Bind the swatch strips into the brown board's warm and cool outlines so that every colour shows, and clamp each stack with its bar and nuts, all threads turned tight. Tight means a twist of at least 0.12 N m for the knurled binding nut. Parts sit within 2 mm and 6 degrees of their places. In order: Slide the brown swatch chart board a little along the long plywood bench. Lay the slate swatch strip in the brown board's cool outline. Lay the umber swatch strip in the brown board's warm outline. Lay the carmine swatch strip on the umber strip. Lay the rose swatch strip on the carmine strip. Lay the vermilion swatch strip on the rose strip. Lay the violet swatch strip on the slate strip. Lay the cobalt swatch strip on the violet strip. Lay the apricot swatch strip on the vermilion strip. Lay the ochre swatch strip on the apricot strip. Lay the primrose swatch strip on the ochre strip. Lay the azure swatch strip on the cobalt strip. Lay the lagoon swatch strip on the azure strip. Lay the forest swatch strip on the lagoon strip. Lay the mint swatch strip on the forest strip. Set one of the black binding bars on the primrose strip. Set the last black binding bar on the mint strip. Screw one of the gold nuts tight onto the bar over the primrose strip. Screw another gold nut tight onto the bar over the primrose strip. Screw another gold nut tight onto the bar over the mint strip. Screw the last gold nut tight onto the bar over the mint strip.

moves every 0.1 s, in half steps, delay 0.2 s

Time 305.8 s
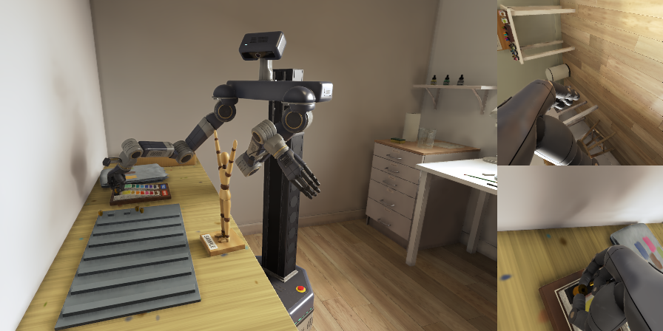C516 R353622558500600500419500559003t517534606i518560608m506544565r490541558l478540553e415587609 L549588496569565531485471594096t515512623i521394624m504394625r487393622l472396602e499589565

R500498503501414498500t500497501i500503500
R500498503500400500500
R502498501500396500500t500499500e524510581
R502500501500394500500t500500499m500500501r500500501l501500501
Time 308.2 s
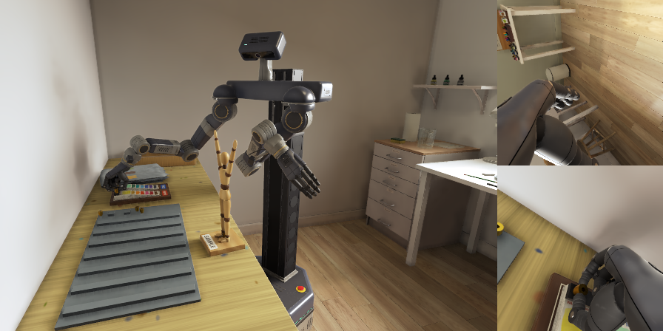C516 R353622558501600500401501510003t517534606i518560608m506544563r490541557l478541552e418590625 L549588497569565531485471595096t515512623i521394624m504394625r487393622l472396602e499589565

R503496495502592501500t501503499i500497498
R504496498502552501500t500501500i500499500
R503496500502502501500t500499500i500501500m500500501l500499501
R502498501500448500500t500497500i500502500
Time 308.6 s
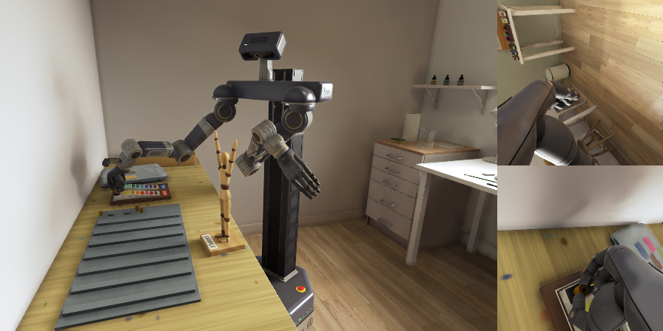C516 R354622558501600500419500558004t517534606i518561608m506545563r490542557l478542551e414586609 L549588496569565531485471594096t515512623i521394624m504394625r487393622l472396602e499589565

R502498501500412500500t500497500i500502499e520518578
R502498501500398500500
R502498501500396500500i500501500m500499501r500499501e521506581
R502500501498396499500m500499505r500499502l501499504
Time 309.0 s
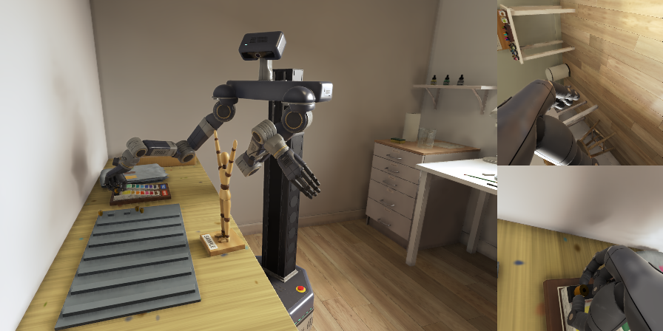C516 R353622558501600501400500507008t517531606i518563607m506545564r490542557l478541552e418589623 L549588497569565531485471594096t515512623i521394624m504394625r487393622l472396602e499589565

R500498500498398499500m500500506r500499506
R500496500497400500500m500500506l500499503
R499498502497404500500t500503501i500496500m500500507r500500507l500499505e478464531
R497498500498406499500t501505499i501495498m500499504r500500504l501499503
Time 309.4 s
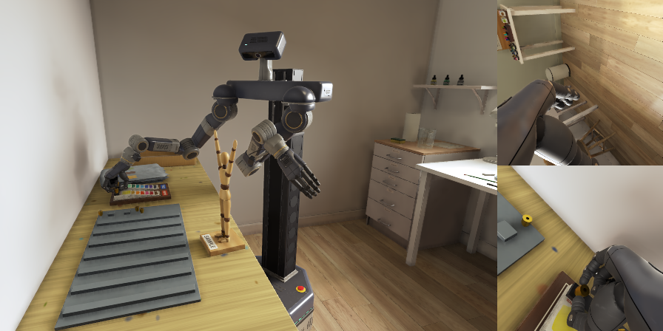C516 R353622558501600501424501435008t517531606i518563608m506544569r490540562l478540556e419587635 L549588497569565531485471594096t515512623i521394624m504394625r487393622l472396602e499589565

R498498499500410500500t500502500i500497500m500500503l501499503
R501496498497470500500t501505497i501495497m500500499e494502484
R504496501497546500500t501510494i502489494m500500497r500500497l500501498
R506496502500586500500t502515492i503486492l501500497
